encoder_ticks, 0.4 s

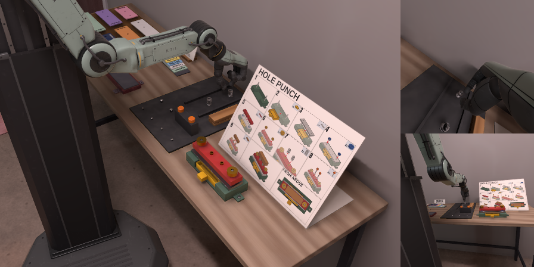R joints -101 15 73 0 -52 1, -53 589 60, 0 -1 -100, -18 98 -1, 5, tips 20 39 147, 22 73 148, 8 53 88, -13 49 79. Torso joints 815. Base. Camera 1073 6 921, -70 30 -65, 39 92 0
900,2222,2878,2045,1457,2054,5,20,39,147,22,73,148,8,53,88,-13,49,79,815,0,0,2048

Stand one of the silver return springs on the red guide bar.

900,2228,2864,2045,1468,2055,14,20,33,149,20,79,150,8,53,90,-13,49,79,815,0,0,2048
